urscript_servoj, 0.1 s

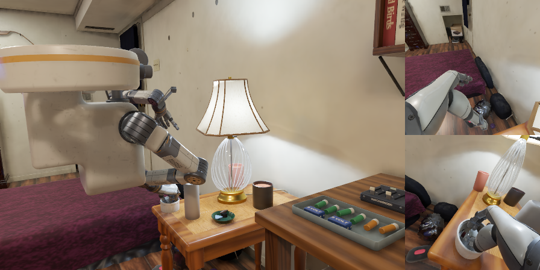R joints 51 -4 -120 104 -6 -94 134, 275 151 592, 20 37 -91, 98 -3 20, 19, tips 15 30 124, 23 64 125, 7 64 125, -10 41 63, -21 40 58. L joints 140 67 -119 142 -107 114 -17, 372 300 914, 56 2 -83, 3 -100 -1, 96, tips 15 12 123, 21 -106 124, 4 -106 125, -13 -107 122, -28 -104 102. Torso joints 381. Camera -191 -1001 1086, 49 86 -15, 87 -50 -3
servoj([0.8947, -0.0698, -2.0996, 1.8230, -0.1024, -1.6437, 2.3445]) # right
rq_move(205) # right
set_thumb([0.015, 0.030, 0.124]) # right
set_index([0.023, 0.064, 0.125]) # right
set_middle([0.007, 0.064, 0.125]) # right
set_ring([-0.010, 0.041, 0.063]) # right
set_little([-0.021, 0.040, 0.058]) # right
servoj([2.4516, 1.1777, -2.0744, 2.4733, -1.8694, 1.9828, -0.2889]) # left
rq_move(0) # left
set_thumb([0.015, 0.012, 0.123]) # left
set_index([0.021, -0.106, 0.124]) # left
set_middle([0.004, -0.106, 0.125]) # left
set_ring([-0.013, -0.107, 0.122]) # left
set_little([-0.028, -0.104, 0.102]) # left
set_torso([0.381])

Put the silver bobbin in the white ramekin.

servoj([0.8766, -0.0524, -2.0637, 1.8483, -0.1214, -1.6575, 2.3006]) # right
rq_move(203) # right
set_thumb([0.015, 0.029, 0.124]) # right
set_ring([-0.010, 0.041, 0.064]) # right
set_little([-0.021, 0.039, 0.058]) # right
servoj([2.4526, 1.1775, -2.0735, 2.4725, -1.8680, 1.9834, -0.2899]) # left
